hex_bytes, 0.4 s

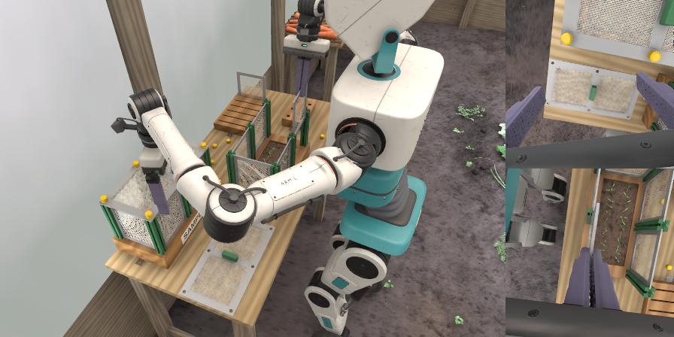R 125 684 1035, -8 98 -20, -92 0 40, 3. L -240 718 665, 0 100 0, 7 0 100, 128. Base. Camera 1025, -3 70 71, 100 4 0

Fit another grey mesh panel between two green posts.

70B803B4A7ED8397FAFFF800800800800800800000800800800
